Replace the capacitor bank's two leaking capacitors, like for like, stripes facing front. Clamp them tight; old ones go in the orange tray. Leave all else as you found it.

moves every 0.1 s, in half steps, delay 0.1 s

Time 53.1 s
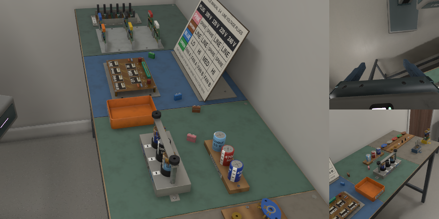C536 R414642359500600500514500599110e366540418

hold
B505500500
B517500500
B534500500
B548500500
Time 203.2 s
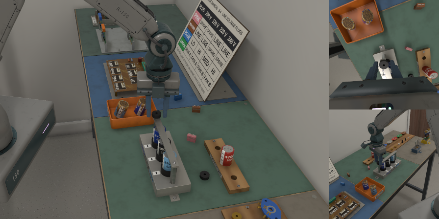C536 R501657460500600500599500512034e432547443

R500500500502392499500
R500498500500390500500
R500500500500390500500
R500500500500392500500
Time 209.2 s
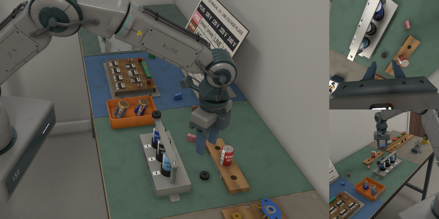C536 R533659427500600501557500582044e452565424

R503576498500412500500
R500562500500434500500
R498542501499454498500
R500520500501476497500
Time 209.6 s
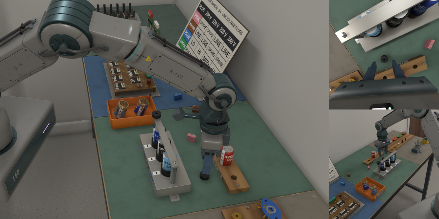C536 R535673426500600500506500600044e457574417

hold
R500500500500500500500
hold
hold
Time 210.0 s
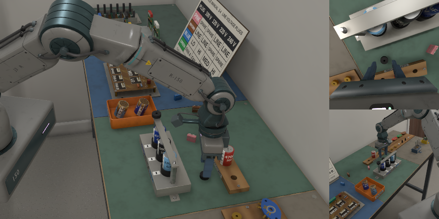C536 R534675426500600500499500600044e458575416

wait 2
R500518500
R500534500
R500542500501500502500
R500532500
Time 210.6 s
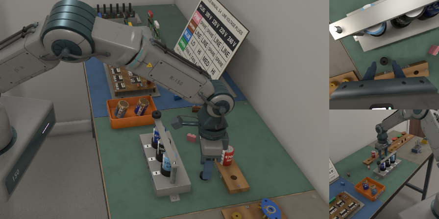C536 R534678426500600500499500600044e459576416

R500518500
hold
hold
hold
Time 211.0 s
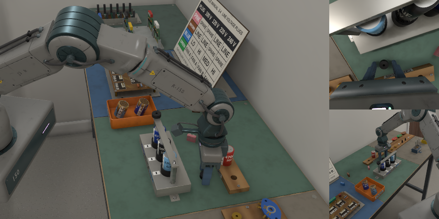C536 R535682426500600500499500600044e460578416

R499500498500500500470
hold
hold
hold
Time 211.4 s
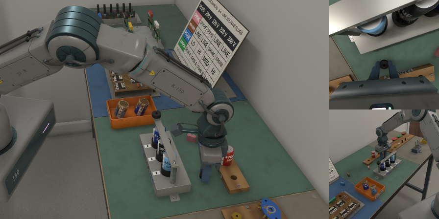C536 R534682426500600500499500600023e460578416

R500490500500488500500
R500472500500468500500
R500448500500440500500
R500428500502416499500
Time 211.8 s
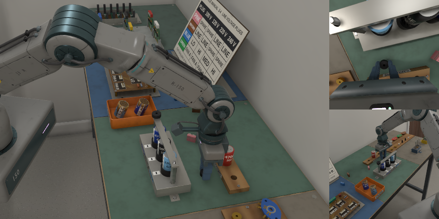C536 R534679426500600500484500599023e459578415

R500416500502400499500
R499412498500394500500e472482472
R492420498500392500500
R482432492500392500500
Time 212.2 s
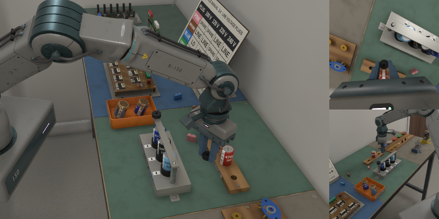C536 R534662426500600500425500566023e454573411

R469448486502394499500
R455468482500394500500
R443484477500392500500e453482451
R435494475500392500500
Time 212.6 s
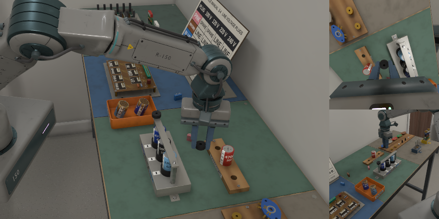C536 R527653423500600500400500497023e447569404

R433500471501396502500
R437502474501404502500
R446502478501420502500
R459502484502442499500
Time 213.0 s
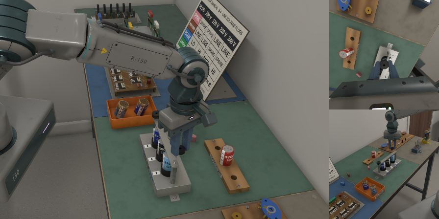C536 R516653418500600500421500439023e436566394

R476502491500464500500
hold
hold
R500500500
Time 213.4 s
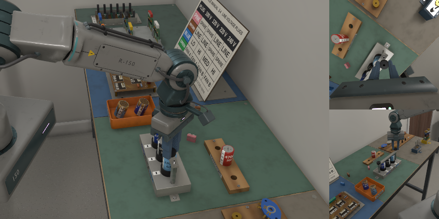C536 R510653416500600500442500418023e432565390

hold
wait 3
R508504493
R515510487
R515514489
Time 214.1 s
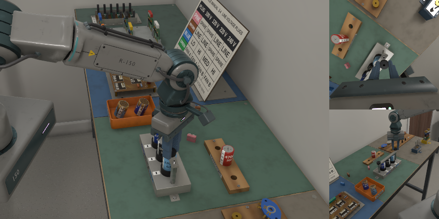C536 R510653416500600500442500419023e432565390

R509514495e507516489
R502514499e506512490
R501512497502500499500e503508494
R500508500
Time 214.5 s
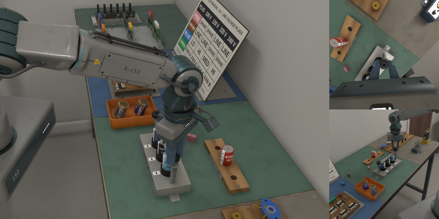C536 R512656414500600500442500419023e434568388

hold
hold
R500504500500512500500
R500504500500530500500
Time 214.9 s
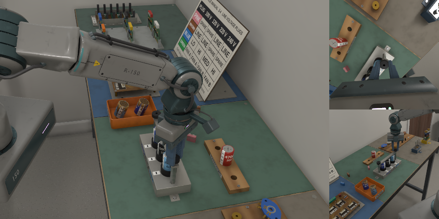C536 R512657414500600500442500419023e434568389

R500504500500564500500
R500504500500596500500
R500504500499616503500
R500504500499620503500e505478536
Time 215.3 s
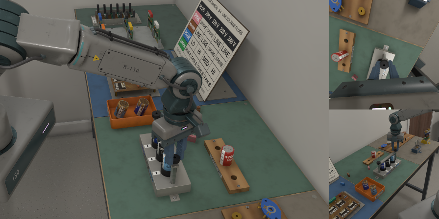C536 R512657414500600500420500440023e434565393

R500504500500620500500
R500504500498620501500
R500504500499620503500
R500504500499620503500
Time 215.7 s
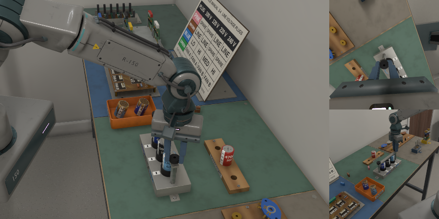C536 R512657414500600500404500527023e434560400

R500504500499620503500
R500504500499620503500e505488534
R500504500499620503500
R500502500501622502500
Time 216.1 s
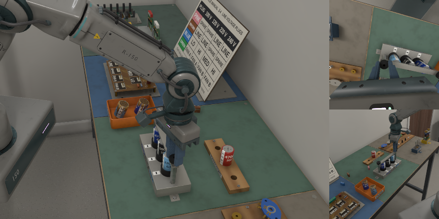C536 R512657414500600500455500589023e435557408

R500502500501622502500
R502502499499620503500
R502502499499618503500
R502502499500618500500e506496527
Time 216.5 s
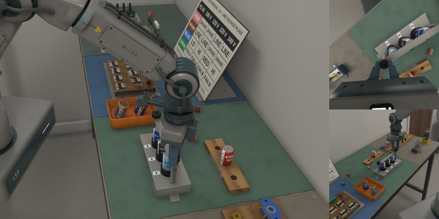C536 R512657414500600500536500593023e436554416

R502502499500620500500
R502502499498620501500
R502502499498618501500
R502502499498618501500
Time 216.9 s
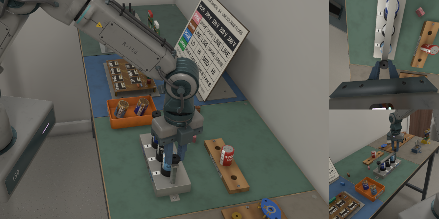C536 R512657414500600501593500536023e437553422

R502502499498620501500
R502502499498620501500e506498527
R502502499498618501500
R502500499499618503500
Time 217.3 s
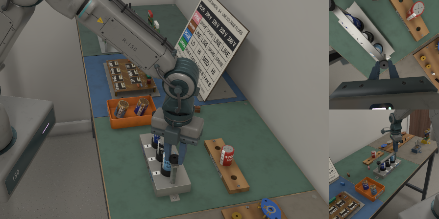C536 R512657414501600501590500455023e438553428

R502500499499618503500
R502500499499612503500
R502500499498574501500
hold
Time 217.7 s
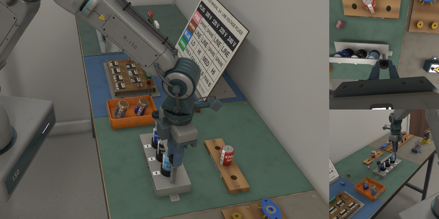C536 R512657414500600500529500404023e440553434

hold
R502500499500500500500
hold
hold
R502500499500486500511
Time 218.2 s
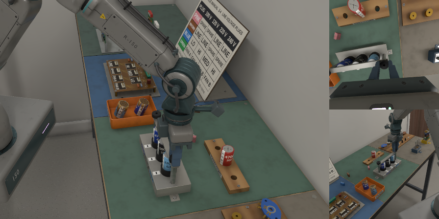C536 R512657414500600500516500401023e440553435

R502500499500468500500
R500500500500434500500
R500500500502404499500
R499500498502386499500e493500463
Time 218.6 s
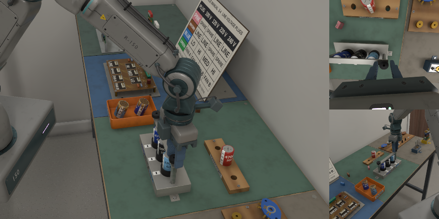C536 R512657414500600500546500411034e440553434

R499500498500382500500
R500500500500380500500
R499500503502380499500
R500500500502382499500
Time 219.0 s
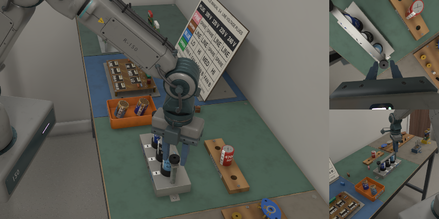C536 R512657414500600500596500473034e438553427

R499500498500382500500
R500500500500382500500
R501500502500382500500e495506464
R500500500502382499500
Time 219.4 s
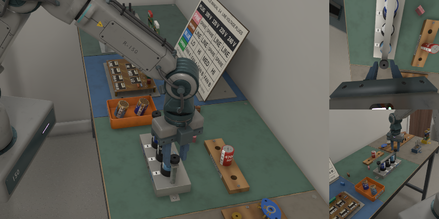C536 R512657414500600500590500544034e437553422

R499500498502382499500
R500500500500382500500
R500500500500380500500
R500500500500380500500
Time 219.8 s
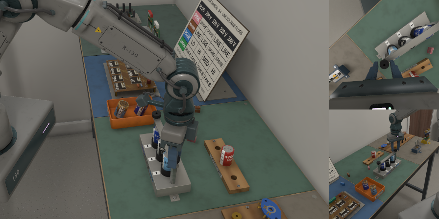C536 R512657414500600500519500598034e436555415

R499500498500382500500e496514461
R500500500500382500500
R500500500502382499500
R500500500502382499500
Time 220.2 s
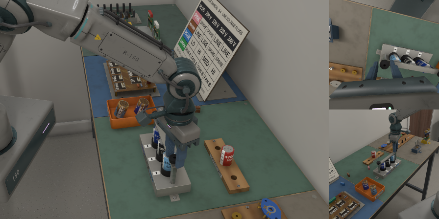C536 R512657414500600500440500580034e435557407

R498500501500382500500
R498500501500382500500
R501500502502382499500e498526455
R500500500502382499500
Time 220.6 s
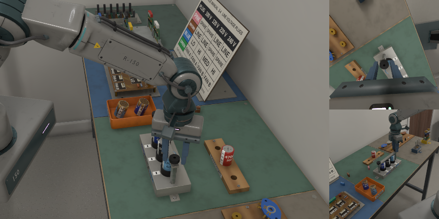C536 R512657414500600500402500520034e435560400

R499500498500382500500
R500500500500382500500
R500500500500390500500
R500500500502428499500
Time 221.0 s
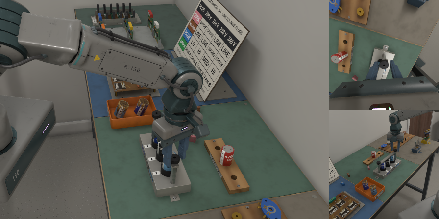C536 R512657414500600500425500434034e434566392

R500500500502470499500
R501500502500494500500
hold
hold
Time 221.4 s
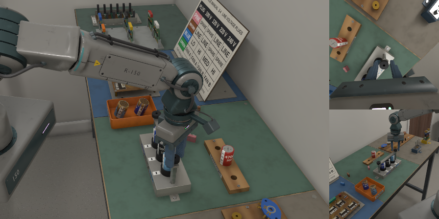C536 R512657414500600500442500418034e434568389

R500500500500514500481e499500498
R500500500500530500500
R500500500500564500500
R498500501500596500500
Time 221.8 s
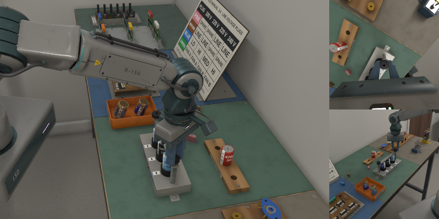C536 R512657414500600500431500427023e434568389

R498500501500616500500
R500500500498618501500
R500500500498618501500e505480536
R500500500499618503500
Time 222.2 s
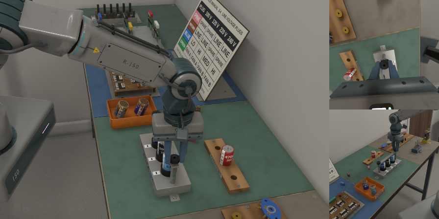C536 R512657414500600500400500497023e434562397

R500500500499618503500
R501502502499618503500
R501502502498620501500
R503502501500620500500
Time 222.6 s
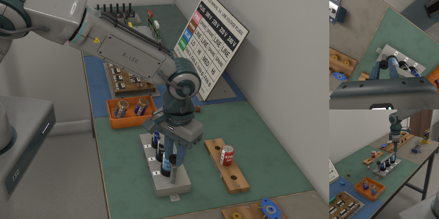C536 R512657414500600500430500572023e435558404

R503502501500618500500
R502502499498618501500e505492529
R502502499498618501500
R502502499498618501500
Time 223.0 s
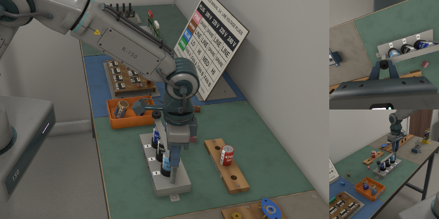C536 R512657414500600500506500600023e436555412

R502502499498618501500
R502502499499618503500
R502502499499618503500
R502502499499618503500
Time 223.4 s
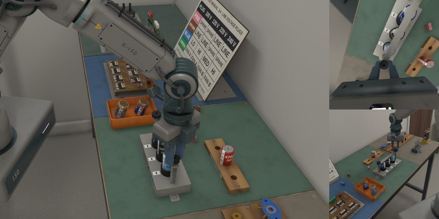C536 R512657414500600501578499563023e437554419

R501502497498620501500
R501500497498620501500e508498526
R501500497499618503500
R501502497499618503500
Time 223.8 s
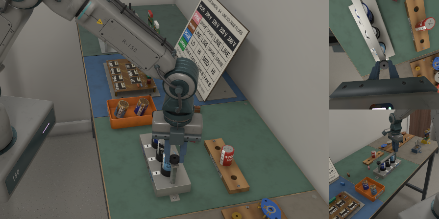C536 R512657414501600501599499485023e438553425

R501500497499618503500
R499500498499618503500
R499500498499618503500
R499500498499612503500
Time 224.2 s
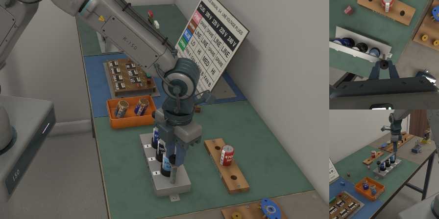C536 R512657414501600501556500417023e439553431

R499500498499572503500
R499500498499530503500
hold
R499500498500500500500
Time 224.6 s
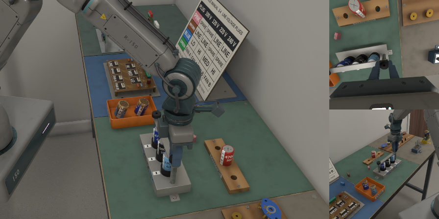C536 R512657414500600500516500401023e440553435

hold
hold
R499500498500488500511
R497500499500470500500
R498500501500434500500e496500477
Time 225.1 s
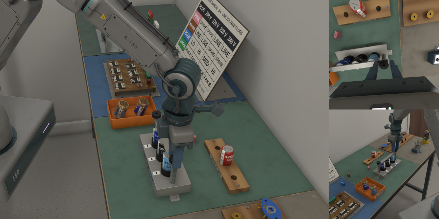C536 R512657414500600500519500402034e440553435

R501500502500402500500
R502500499500386500500
R500500500502382499500
R498500501502382499500
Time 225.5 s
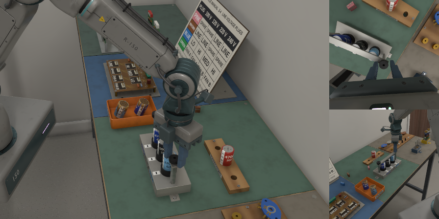C536 R512657414500600500577500436034e439553430

R500500500502382499500
R500500500500382500500
R500500500500382500500e495504464
R500500500500382500500
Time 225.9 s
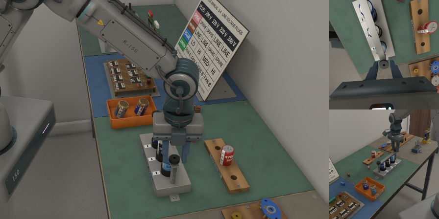C536 R512657414500600500600500504034e438553425

R500500500502382499500
R500502500502380499500
R500502500500380500500
R499500498500382500500
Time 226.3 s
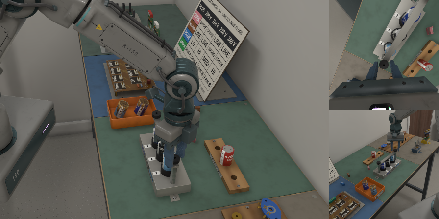C536 R512657414500600500565499576034e437554418

R500498500500382500500
R500500500500382500500e496512461
R500502500500382500500
R500500500502382499500
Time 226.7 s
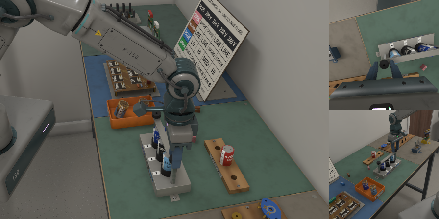C536 R512657414500600500477500597034e436556411

R498500501502382499500
R500500500500382500500
R500500500500382500500e498522460
R500500500500382500500
